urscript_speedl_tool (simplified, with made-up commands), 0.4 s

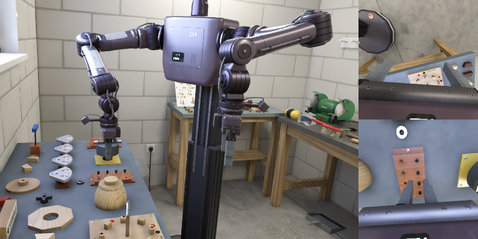R -251 455 1149, 0 100 0, -31 0 95, 21. L 154 299 822, 0 100 -1, -6 -1 -100, 110. Base. Camera 552, 2 25 97, 100 -7 0

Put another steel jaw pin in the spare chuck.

right: speedl(in_tool([0.006, -0.098, 0.081, 0.00, 0.00, 0.00]), a=5)
right: rq_move(207)
left: speedl(in_tool([0.001, 0.001, 0.001, 0.00, 0.00, 0.00]), a=5)
left: rq_move(0)
set_base([0.000, 0.000, 0.000])
